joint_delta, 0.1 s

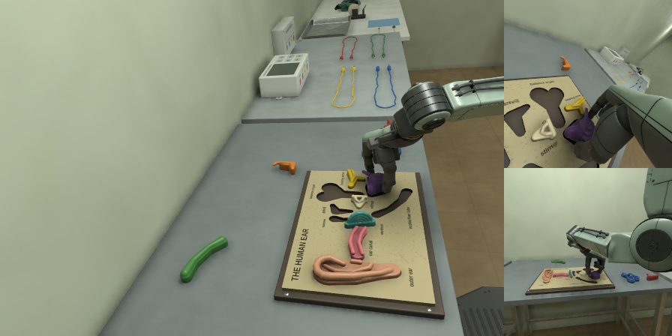R joints -25 -5 101 -39 -97 87, 461 33 50, 0 -3 -100, 39 -92 3, 35, tips 20 20 149, 20 93 150, 8 54 76, -14 51 68. Torso joints 830. Camera 548 853 583, 22 -84 -50, -97 -17 -14

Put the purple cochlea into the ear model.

R501502492502504502485t500509499i501492499m500500500r500500500
